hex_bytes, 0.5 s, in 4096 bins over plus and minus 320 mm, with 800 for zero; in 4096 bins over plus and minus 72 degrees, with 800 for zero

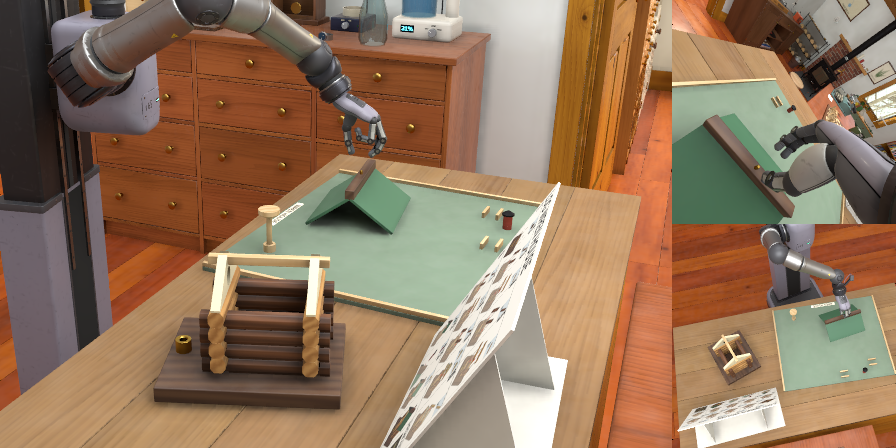R 60 505 1602, -1 100 -1, 98 1 -21, 28, tips 13 19 105, 20 60 105, 5 59 105, -8 34 56. Base. Camera 643, 1 38 92, 100 -2 0

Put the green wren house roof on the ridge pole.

7FF7FF84E801802808A5C800800800800800800800800800800800800800800800
